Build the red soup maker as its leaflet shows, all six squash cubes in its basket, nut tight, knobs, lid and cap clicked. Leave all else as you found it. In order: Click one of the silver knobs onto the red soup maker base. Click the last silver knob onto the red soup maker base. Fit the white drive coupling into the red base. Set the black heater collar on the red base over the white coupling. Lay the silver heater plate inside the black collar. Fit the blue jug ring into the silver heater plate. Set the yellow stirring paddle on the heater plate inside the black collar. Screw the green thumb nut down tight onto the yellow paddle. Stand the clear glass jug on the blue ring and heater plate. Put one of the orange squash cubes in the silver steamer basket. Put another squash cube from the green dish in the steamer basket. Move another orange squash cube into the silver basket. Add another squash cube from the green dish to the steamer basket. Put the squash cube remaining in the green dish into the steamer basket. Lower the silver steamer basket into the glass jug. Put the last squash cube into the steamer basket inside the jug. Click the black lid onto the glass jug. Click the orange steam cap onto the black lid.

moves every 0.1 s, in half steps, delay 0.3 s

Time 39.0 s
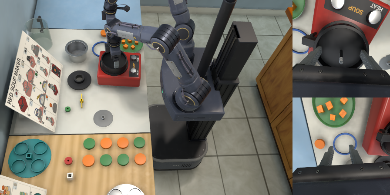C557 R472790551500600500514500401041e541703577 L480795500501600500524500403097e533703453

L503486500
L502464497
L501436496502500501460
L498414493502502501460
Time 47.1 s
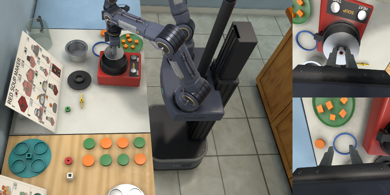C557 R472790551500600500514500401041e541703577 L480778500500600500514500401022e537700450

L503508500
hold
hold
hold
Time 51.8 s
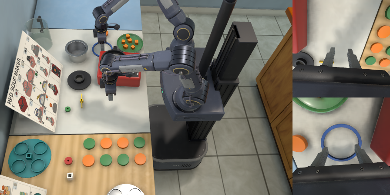C557 R460820546500600500514500401070e519717576 L478790441500600500514500401034e547697422

R503504500
hold
hold
hold
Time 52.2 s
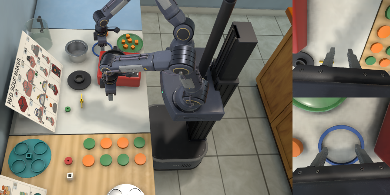C557 R460824546500600500514500401080e516720576 L478790441500600500514500401034e547697422

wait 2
R503476500500500500506e508496506
R501452498
R501426498
R502408497
R505398494
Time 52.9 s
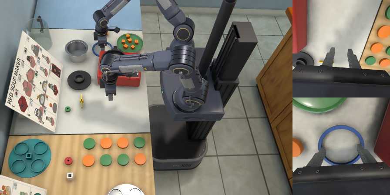C557 R460821545500600500514500401084e518718576 L478790441500600500514500401034e547697422

R506394489
R508398483
R510398477
R514400468
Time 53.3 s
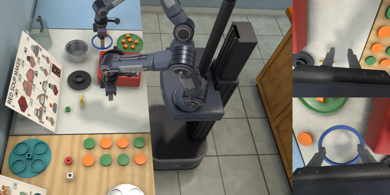C557 R460805545500600500514500401084e524712575 L479790441500600500514500401034e547697422

R520408460
R528424443e512486484
R534440425
R538470413
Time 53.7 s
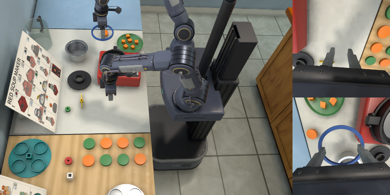C557 R462783540500600500514500401085e531706572 L479790441500600500514500401034e547697422

R541498408
R543518407
R541526408
R537534418
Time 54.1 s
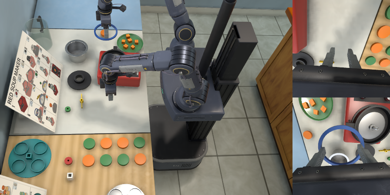C557 R470771523500600500514500401085e533702567 L479790441500600500514500401034e547697422

R533542430
R521540456
R511536478 L502498501
R505520494
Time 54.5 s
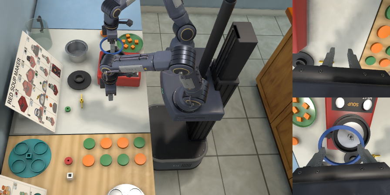C557 R477776506500600500514500401085e531702561 L479790441500600500514500401034e547697422

R503506500
hold
hold
R503512500
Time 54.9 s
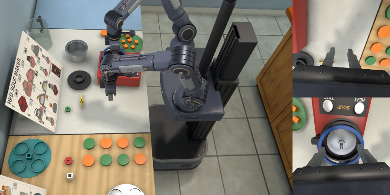C557 R480784500500600500514500401085e527704558 L478790441500600500514500401034e547697423

R501526498
R500528500501498498500e482514501
R502522501
R503518500498500499500
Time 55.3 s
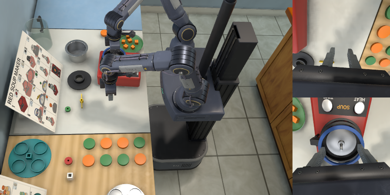C557 R480786500500600500514500401085e527704558 L478790441500600500514500401034e547697423

R503512500
R502506501
hold
hold
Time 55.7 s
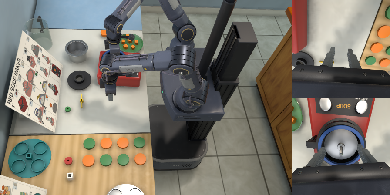C557 R480791500501600499515499401085e524706558 L478790441500600500514500401034e547697422

hold
R502506501
R502516501
R503518500
R503512500
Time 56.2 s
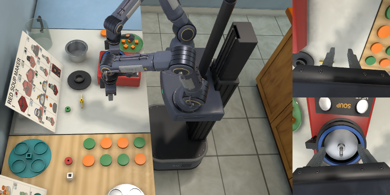C557 R480791500501600499514499401085e524706558 L478790441500600500514500401034e547697422

hold
R502500501
hold
hold
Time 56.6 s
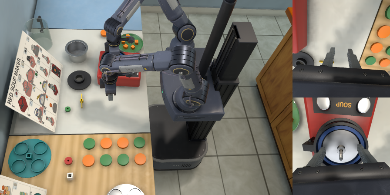C557 R480795500501600499515499401085e523707558 L478790441500600500514500401034e547697422

R502500501500500500490
R502500501500500500490
R503500500500500500490
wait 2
R502498501500500500497
R502486501 L496490502500504500507
R503462502 L486476505500514500500
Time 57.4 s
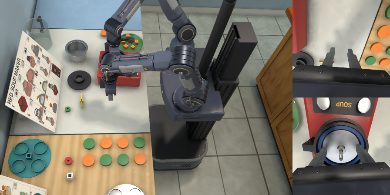C557 R480795499501600500515499401075e523707558 L478790441500600500514500401034e547697422

R499440514 L466480512500532500500
R496426535 L439500521500552500500
R493434562 L421522528500570500500
R489454587 L416536529500584500500
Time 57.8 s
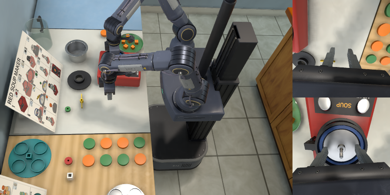C557 R480792500501600500514499401072e524706558 L477788441500600500510500400034e546697423

R489478602 L417544527502592501500
R488496609502500501500 L417552527500596503500
R488510606 L425558526500588503500
R487518608 L432566524500580503500
